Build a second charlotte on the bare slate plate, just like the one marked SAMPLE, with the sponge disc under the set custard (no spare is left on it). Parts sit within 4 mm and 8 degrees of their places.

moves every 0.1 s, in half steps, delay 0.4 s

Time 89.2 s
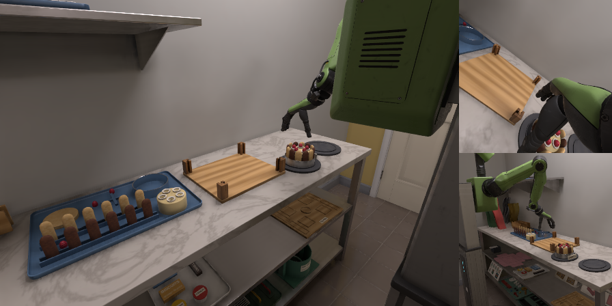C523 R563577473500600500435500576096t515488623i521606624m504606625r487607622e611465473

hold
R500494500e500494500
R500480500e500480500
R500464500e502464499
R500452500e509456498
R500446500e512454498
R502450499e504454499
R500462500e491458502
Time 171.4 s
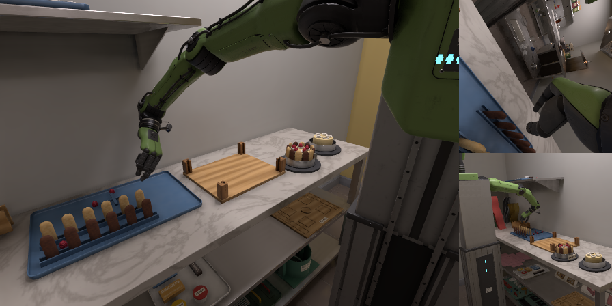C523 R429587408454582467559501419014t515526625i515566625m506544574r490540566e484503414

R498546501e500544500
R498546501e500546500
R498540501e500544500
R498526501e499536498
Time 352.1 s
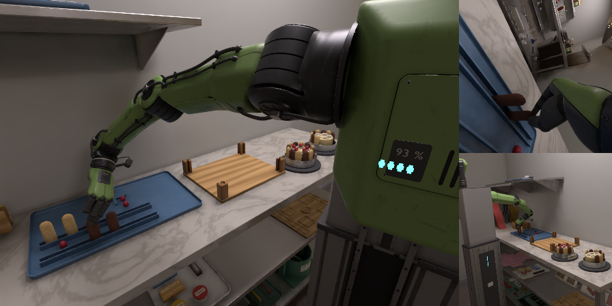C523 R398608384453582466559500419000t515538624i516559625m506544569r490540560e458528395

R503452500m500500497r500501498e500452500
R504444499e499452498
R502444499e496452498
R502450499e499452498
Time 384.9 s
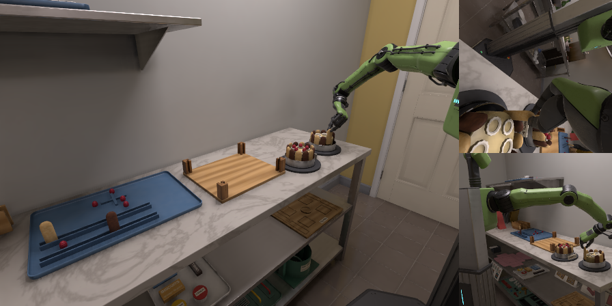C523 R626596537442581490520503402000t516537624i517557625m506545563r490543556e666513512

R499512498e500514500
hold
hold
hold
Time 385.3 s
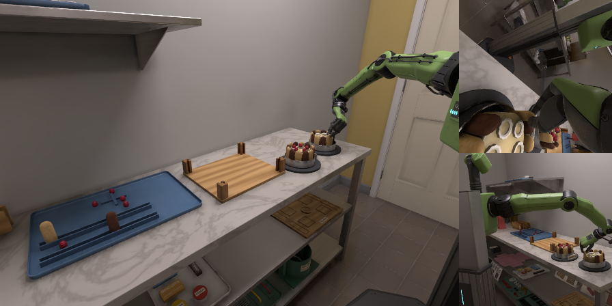C523 R626604538442581490520503402000t516537624i517557625m506545563r490543556e666521512

R500500500
Rt500504499i500496499
Rt500499500i500501500
Rt500498500i500502500
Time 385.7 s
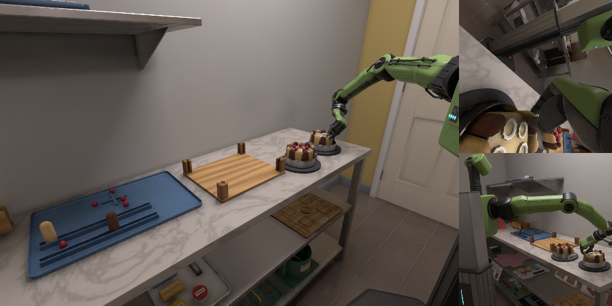C523 R626605537442581490520503402000t516537624i517557625m506545563r490543556e666522512

Rt500497500i500503500
hold
Rt500498500m500500501r500499501
Rm500499505r500498505
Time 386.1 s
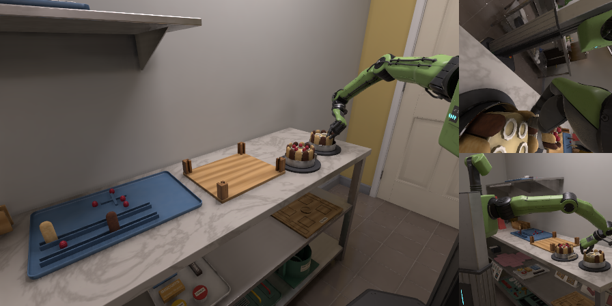C523 R626605537442581490520503402002t516536624i516558626m506545563r490543556e666522512

Ri499501500m500497506r500499505
Rt499499500m500499505r500499505
Rm500498504r500499505
Rm500499504r500499504
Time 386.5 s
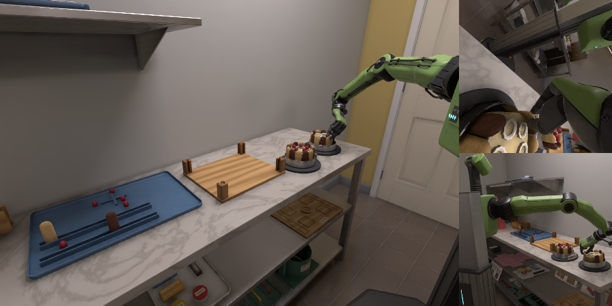C523 R626605537442581490520503402005t516533624i516561626m506545563r490543557e666522512

Rr500499503
Rm500500502
R500494500m500501502r500500501
R500482500r500500501e500482500
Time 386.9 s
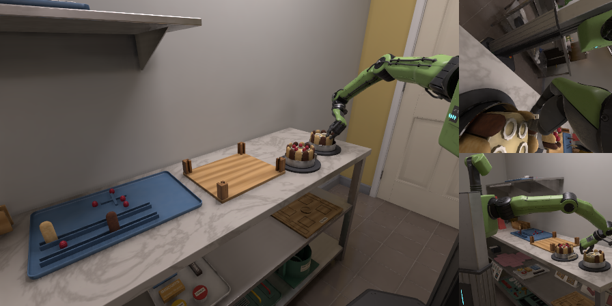C523 R626605537442581490520503402005t515532624i516562626m506543570r490541563e666522512

R499468498e500466500
R500466497m500501501e500462500
R500478497e500478500
hold
hold
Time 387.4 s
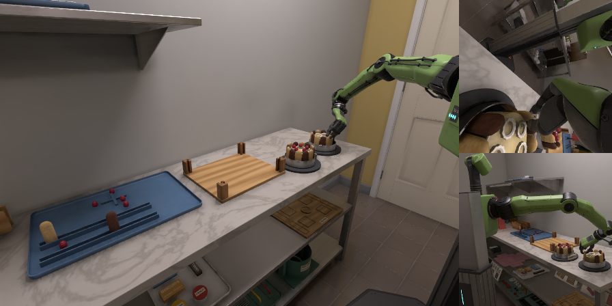C523 R626604538442581490520502402005t515532624i516562626m507543573r490540566e666521512

hold
hold
hold
B500500504
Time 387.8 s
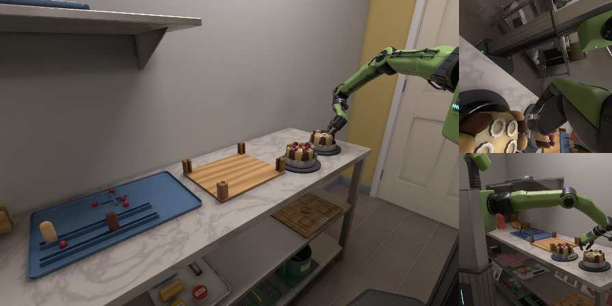C523 R626599537442581490520503402006t515532624i516562626m507543574r490540566e666516512

R500500500 B500500515
B500500532
R496500498 B500500548
B500500560
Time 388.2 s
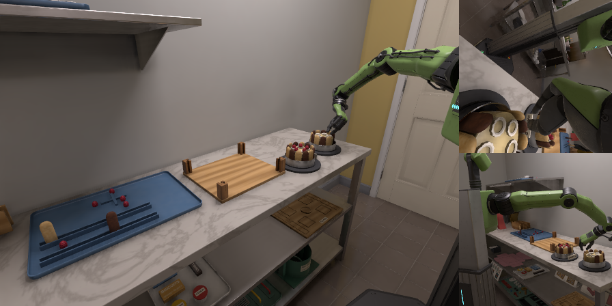C523 R626599537442581490520503402006t515532624i516562626m507544574r490540566e666516512

B500500567
R499498498 B500500571
B500500569
B500500561
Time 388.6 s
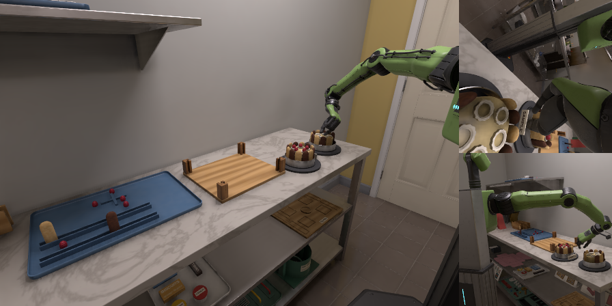C523 R613599533442580485528503404006t515532624i516562626m507544574r490540566e656516512

B500500550
B500500537
R503500500 B500500521
R504500502 B502500508
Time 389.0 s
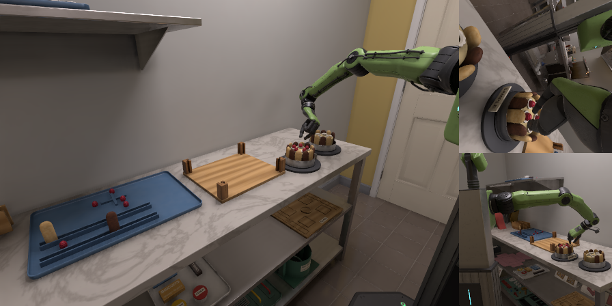C523 R583599519447581474547502412006t515532624i516562626m507544574r490540566e629516506

B509500507
R501500502 B519500516
B529501527
R489502496 B538501536
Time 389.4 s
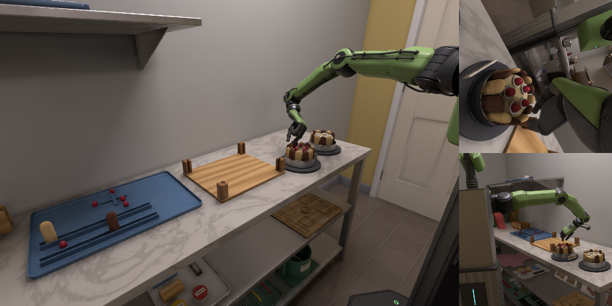C523 R568599508450581468557502418006t515532624i516562626m507544574r490540566e615516501

B547502542
R498500497 B554502549
B560503555
R496500495 B564503559
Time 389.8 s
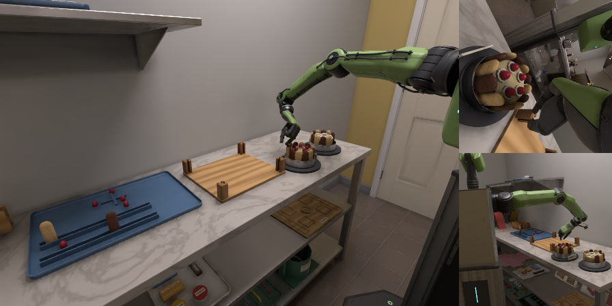C523 R556599502451580465561503421006t515532624i516562626m507544574r490540566e603516497

B568504562
B569504563
B569504563
B567504561
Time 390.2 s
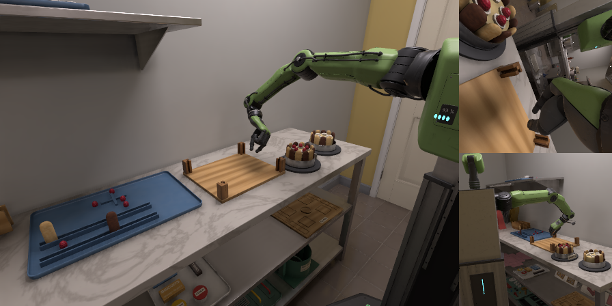C523 R518599480457580459572503430006t515532624i516562626m507544574r490540566e565516482

B565504559
B560503553
B555503548
R504498502 B547502543
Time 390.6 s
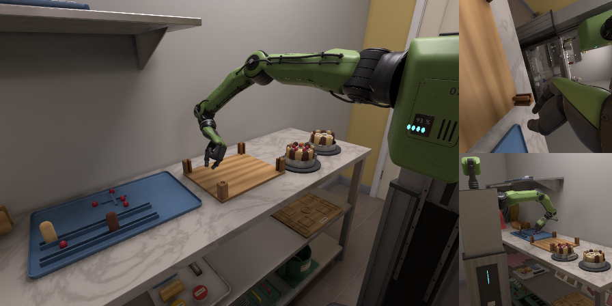C523 R473599443466581452583502445006t515532624i516562626m507544574r490540566e520516454

B539502535
B530501526
R504498505 B520501517
B509501508
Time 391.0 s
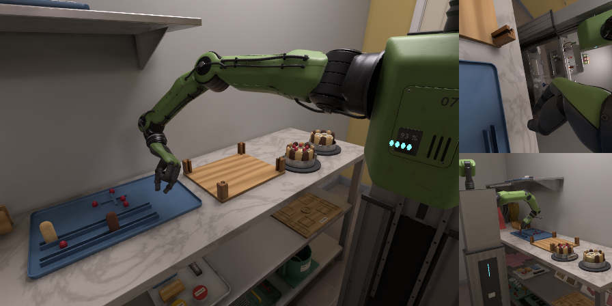C523 R440599404474581447591502459006t515532624i516562626m507544574r490540566e484516423

R505498506
hold
hold
hold
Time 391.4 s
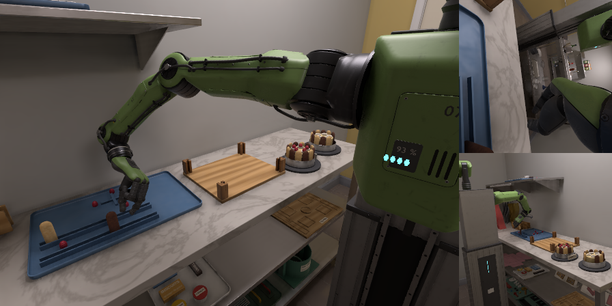C523 R425599382479581445594502467006t515532624i516562626m507544574r490540566e468516405

R491498502500510500500t500499500i500501500 B500500500
R485496510502520499500t500495500i499505500
R475494517502532499500
R465494520502542499500
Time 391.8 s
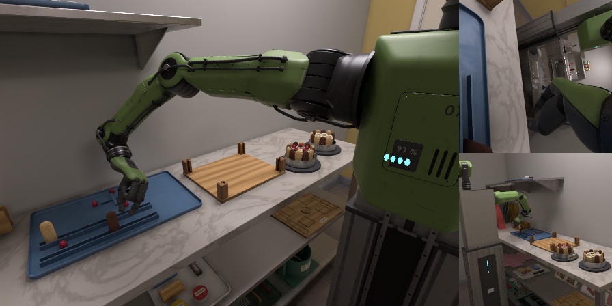C523 R426599383479580445595502467006t515532624i516562626m507544574r490540566e467516404

R458492521502548499500
R455492523500548497500
R461492521499544498500
R467494519498536497500
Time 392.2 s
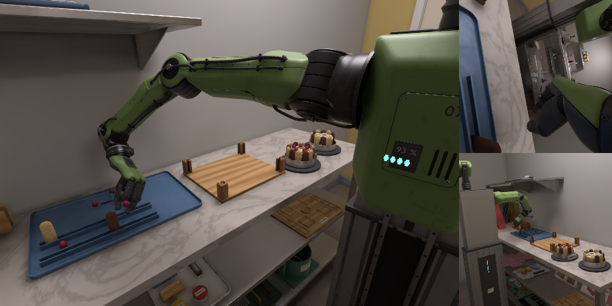C523 R422598385472581449589502455011t515529624i515565626m507544574r490540566e469517407

R477496513499524498500
R486498508500514500500
R493498503500508500500
R497500500
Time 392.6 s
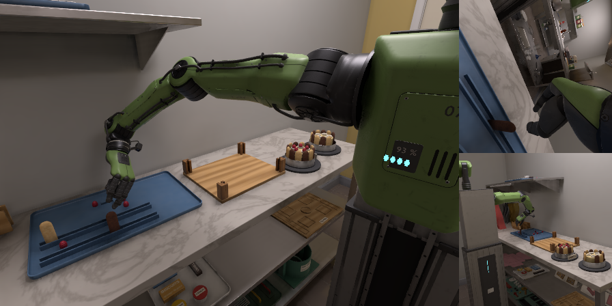C523 R412597390458582461569501427013t515527624i515566626m507544574r490540566e473519413

hold
hold
hold
R502510499e500510500
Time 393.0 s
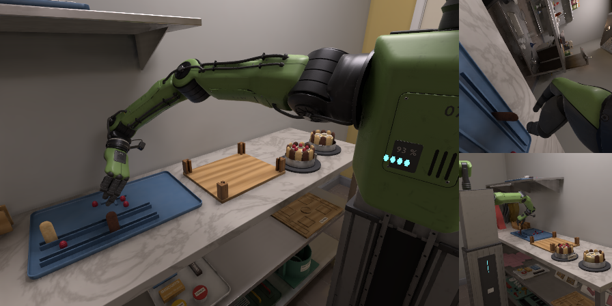C523 R409596392454582466559500419013t515527624i515566626m507544574r490540566e474520414

R502526499e500528500
R500540500e501540502
R498546501e500546500
R498542501e500544500
R500530500e500536500
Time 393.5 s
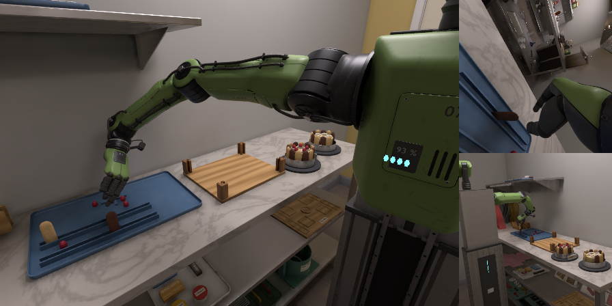C523 R409597392454582466559500419013t515527624i515566626m507544574r490540566e474521414

Re500516500
hold
R502500499
hold
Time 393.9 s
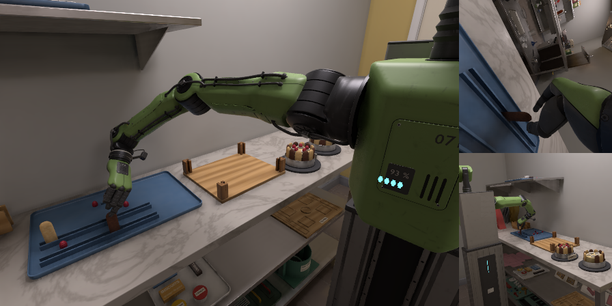C523 R409606392454582467558500419013t515527624i515566626m507544574r490540566e474530414

hold
Rt500505500i501493500
hold
Rt500505500i501493500
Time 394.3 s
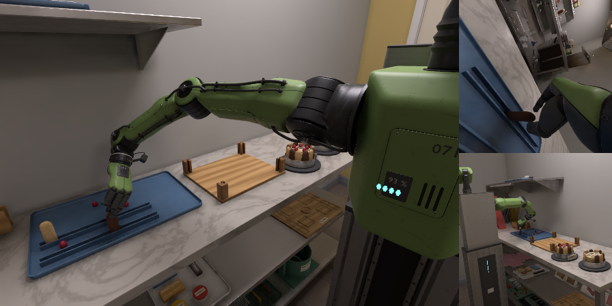C523 R409608392454582466559500419013t515527624i515566626m507544574r490540566e474532414

Rt500504500i501493500
Rt500504500i501494500
Rt500504500i501493500
Rt500501500i500496499
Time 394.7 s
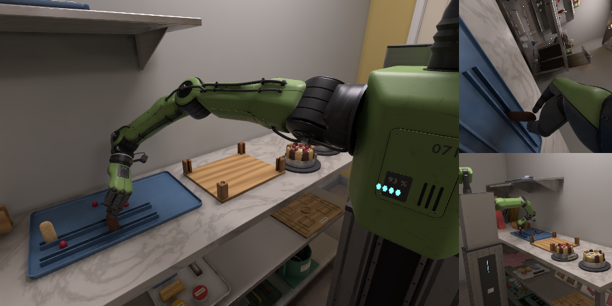C523 R409608392454582467558500419007t515530624i515562626m507544574r490540566e474532414

Rt501506498i501492497m500500499r500500499
Rt502511496i502489495m500500497r500500497
Ri502490496
Rt501512496i501489496m500500497r500500497
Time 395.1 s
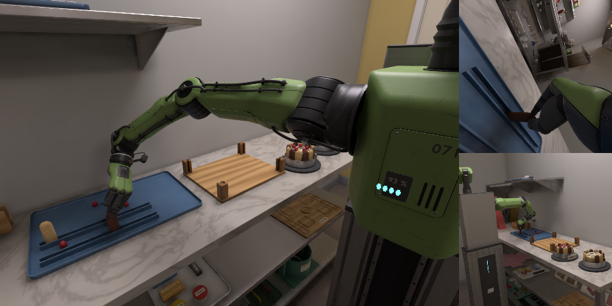C523 R409608392454582467559500419002t515533625i516556627m507544574r490540566e474532414

Rt501511497i501489497m500500497r500500497
Rm500500497
Rm500500497r500500497
hold
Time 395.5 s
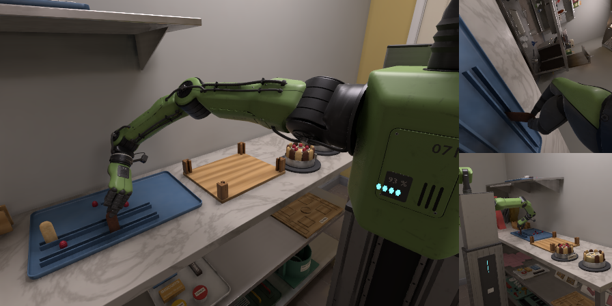C523 R409608392454582467558500419000t515534624i517555626m507544572r490540564e474532414

R500498500i502489496m500500497r500501497
R500490500e500492500
R500476500e500478500
R502460499m500501497r500501498e500462500
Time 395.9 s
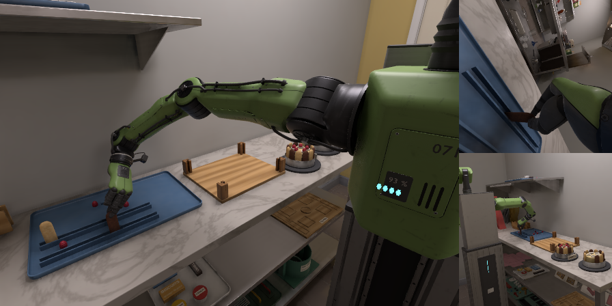C523 R409608392454582467559500419000t515534624i516555626m507544568r490540560e474532414

R502448499e499454498
R502440499e499450498
R502446499e499454498
R502452499e500454500
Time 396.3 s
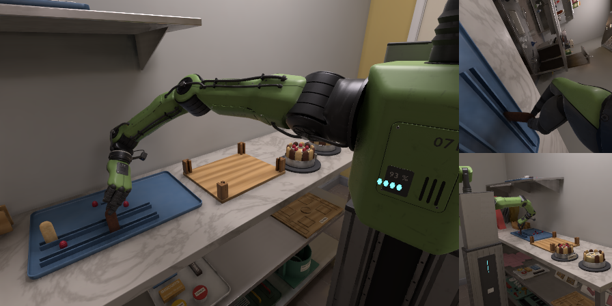C523 R409605392454582466559499419000t515534624i516554626m507544565r490541558e474530414

R503454500e500456500
R503454500e500456500
R504456499e501456502
R503466498e502460503
